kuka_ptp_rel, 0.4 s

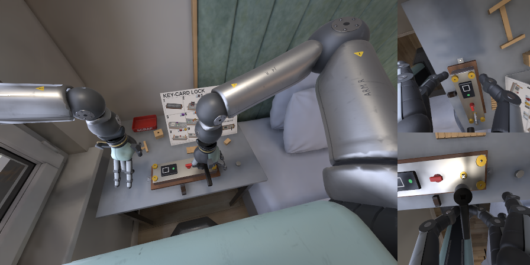R joints 111 25 -111 133 -69 5 -74, 364 -92 145, 1 -1 -100, -1 -100 1, 11, tips 0 -14 143, 23 79 144, 0 14 146, -23 77 145. L joints 118 40 -122 125 -67 9 -28, 436 191 154, 0 0 -100, 95 -32 0, 59, tips 0 39 145, 23 -100 131, 0 -38 147, -23 -99 132. Torso joints 650. Base. Camera 130 -15 657, 63 -13 -77, -20 -98 0

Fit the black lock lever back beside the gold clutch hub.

R: PTP_REL {A1 -0.29, A2 -1.72, A3 -1.53, A4 -5.24, A5 -1.33, A6 1.19, A7 -6.34}
R: GRIP(0.0)
L: GRIP(59.4)
